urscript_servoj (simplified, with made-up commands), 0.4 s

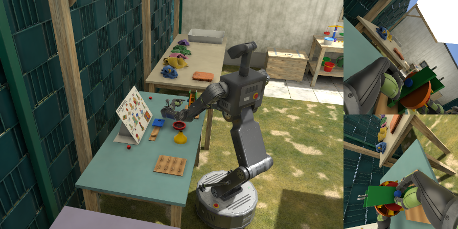R joints 30 27 -83 108 141 68 22, 459 7 114, 71 71 0, 61 -61 -50, 17, tips 15 29 125, 24 61 126, 7 60 126, -10 40 66, -22 39 60. L joints 33 16 -18 41 -56 73 157, 539 98 111, -28 -96 3, -96 28 -6, 0, tips 21 -44 80, 17 -47 124, 6 -44 75, -10 -40 67, -22 -38 60. Torso joints 465. Base. Camera -1195 1392 1282, 71 -48 -52, -55 -84 2
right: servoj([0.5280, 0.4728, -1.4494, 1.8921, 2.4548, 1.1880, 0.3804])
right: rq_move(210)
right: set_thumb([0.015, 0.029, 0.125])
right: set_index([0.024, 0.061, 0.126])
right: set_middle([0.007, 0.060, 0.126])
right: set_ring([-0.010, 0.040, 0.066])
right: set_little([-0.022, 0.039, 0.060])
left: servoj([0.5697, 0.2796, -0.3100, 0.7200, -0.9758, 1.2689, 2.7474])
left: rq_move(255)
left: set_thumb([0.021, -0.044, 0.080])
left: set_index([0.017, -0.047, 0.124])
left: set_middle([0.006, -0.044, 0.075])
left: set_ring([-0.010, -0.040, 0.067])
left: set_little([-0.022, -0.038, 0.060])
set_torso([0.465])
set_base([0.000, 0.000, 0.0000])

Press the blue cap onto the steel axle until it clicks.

right: rq_move(253)
right: set_thumb([0.015, 0.036, 0.123])
right: set_index([0.023, 0.060, 0.124])
right: set_middle([0.007, 0.059, 0.124])
right: set_ring([-0.010, 0.040, 0.062])
right: set_little([-0.021, 0.039, 0.056])
left: set_index([0.017, -0.047, 0.125])
left: set_middle([0.006, -0.043, 0.075])
left: set_little([-0.023, -0.038, 0.061])
set_base([0.000, 0.000, 0.0001])
